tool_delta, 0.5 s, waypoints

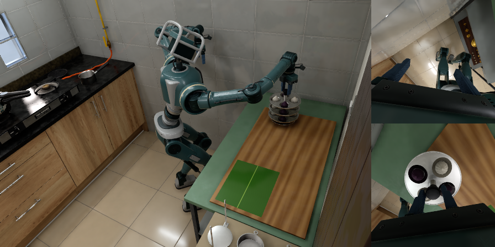R 478 921 1403, 0 100 0, 43 0 -90, 40. L 4 876 1861, 0 100 0, 28 0 -96, 110. Base. Camera 1143, -7 61 79, 99 12 0

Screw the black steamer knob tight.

R500500500500500376500 B500500500
